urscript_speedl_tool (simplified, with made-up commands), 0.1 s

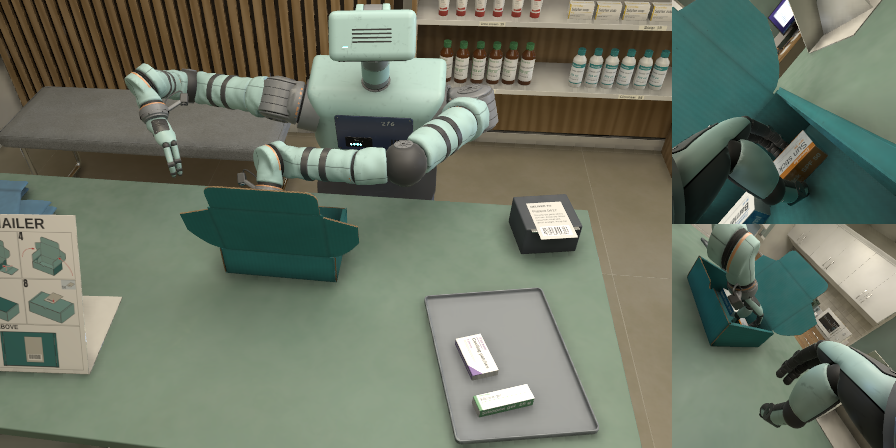R -398 836 1143, 9 97 -24, 35 -25 -90, 35, tips 13 15 104, 18 63 105, 4 63 105. L -208 946 974, -4 98 -19, 22 19 96, 41, tips 12 -13 104, 18 -66 105, 3 -68 105. Base. Camera 967, -3 67 75, 100 4 0

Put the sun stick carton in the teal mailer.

right: speedl(in_tool([0.000, 0.000, 0.000, 0.00, 0.00, 0.00]), a=5)
right: rq_move(143)
right: set_thumb([0.000, 0.000, 0.000])
right: set_index([0.000, 0.000, 0.000])
right: set_middle([0.000, 0.000, 0.000])
left: speedl(in_tool([0.001, -0.004, -0.003, 0.00, 0.00, 0.00]), a=5)
left: rq_move(125)
left: set_thumb([0.000, 0.000, 0.000])
left: set_index([0.000, 0.000, 0.000])
left: set_middle([0.004, 0.008, 0.010])
set_base([0.000, 0.000, 0.00])
